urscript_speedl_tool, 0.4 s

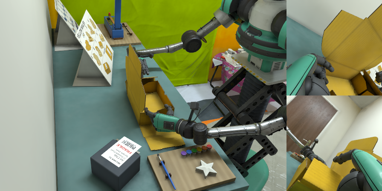R 28 608 1050, 20 56 -80, 13 -83 -55, 96, tips 15 -12 123, 24 102 126, 7 106 125, -10 40 67, -21 39 59. L 81 622 827, -22 17 96, 97 0 22, 46, tips 20 -5 123, 15 -89 124, 6 -44 74, -10 -41 66, -21 -39 59. Base. Camera 689, 2 56 83, 100 -4 0

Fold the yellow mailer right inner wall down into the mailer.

speedl(in_tool([0.001, 0.052, 0.027, 0.10, 0.00, 0.00]), a=5) # right
rq_move(0) # right
set_thumb([0.000, 0.000, 0.000]) # right
set_index([0.000, 0.000, 0.000]) # right
set_middle([0.000, 0.000, 0.000]) # right
set_ring([0.000, 0.000, 0.000]) # right
set_little([0.000, 0.000, 0.000]) # right
speedl(in_tool([0.000, 0.000, 0.000, 0.00, 0.00, 0.00]), a=5) # left
rq_move(125) # left
set_thumb([0.000, 0.000, 0.000]) # left
set_index([0.000, 0.000, 0.000]) # left
set_middle([-0.002, 0.000, 0.003]) # left
set_ring([0.000, 0.000, 0.000]) # left
set_little([0.000, 0.000, 0.000]) # left
set_base([0.000, 0.000, 0.000])
